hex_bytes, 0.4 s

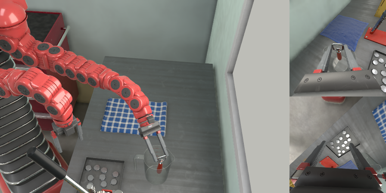R -282 949 678, -1 100 0, 78 0 63, 80. L 73 1011 662, 39 59 -71, -88 0 -48, 40. Camera 1184, 1 71 70, 100 -1 0

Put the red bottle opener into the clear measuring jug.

7F680B8058008008000007F58047FF8008008009F4
